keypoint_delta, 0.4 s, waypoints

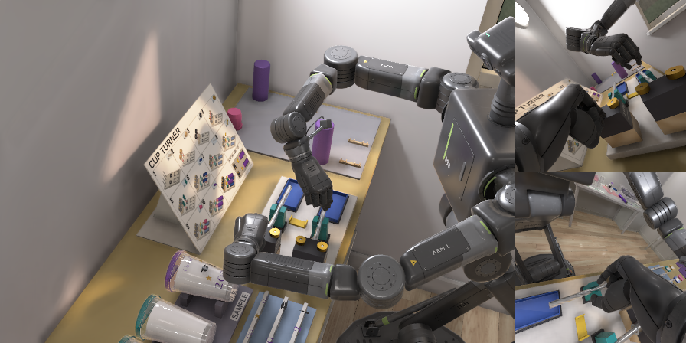R 229 1090 1219, 18 98 5, 50 -4 -87, 12, tips 15 27 125, 15 65 126, 6 43 74, -10 40 66, -21 39 60. L 70 1113 1106, 13 84 53, -13 55 -83, 0, tips 21 -44 80, 17 -51 125, 6 -43 75, -10 -40 67, -22 -39 60. Base. Camera 2029, 3 63 77, 100 -6 0

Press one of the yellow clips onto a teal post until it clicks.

R487505511529496488505498504t501513497i502486497m500500498r500500499l500500498 L501514502501502497501502497t500500500i500500499m500500501r500500501l500500501
